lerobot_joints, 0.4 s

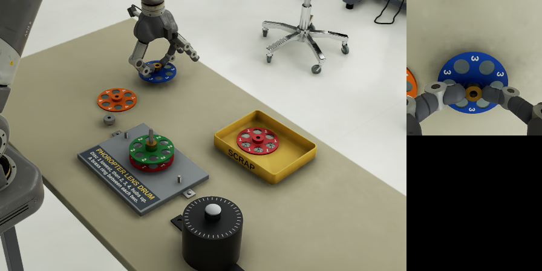R joints -12 33 -4 90 -16 63 -3, 662 90 37, 6 -1 -100, 99 -11 6, 20, tips 0 -24 158, 30 106 171, 0 20 160, -30 108 170. Torso joints 656. Camera -417 -1040 1043, 59 52 -62, 68 -73 3
{"j1.pos": -11.8, "j2.pos": 32.8, "j3.pos": -4.0, "j4.pos": 90.4, "j5.pos": -15.5, "j6.pos": 62.9, "j7.pos": -2.8, "grip.pos": 13, "thumb_x.pos": 0.0, "thumb_y.pos": -23.7, "thumb_z.pos": 157.9, "index_x.pos": 30.3, "index_y.pos": 105.6, "index_z.pos": 171.4, "middle_x.pos": 0.0, "middle_y.pos": 19.5, "middle_z.pos": 160.0, "ring_x.pos": -30.3, "ring_y.pos": 108.5, "ring_z.pos": 169.7, "t1.pos": 655.8}

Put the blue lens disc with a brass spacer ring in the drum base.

{"j1.pos": -8.2, "j2.pos": 22.3, "j3.pos": -4.8, "j4.pos": 100.7, "j5.pos": -15.7, "j6.pos": 63.2, "j7.pos": -7.5, "grip.pos": 3, "thumb_x.pos": 0.0, "thumb_y.pos": -12.9, "thumb_z.pos": 152.4, "index_x.pos": 30.3, "index_y.pos": 102.4, "index_z.pos": 172.7, "middle_x.pos": 0.0, "middle_y.pos": 2.6, "middle_z.pos": 151.0, "ring_x.pos": -30.3, "ring_y.pos": 102.6, "ring_z.pos": 173.2, "t1.pos": 655.8}
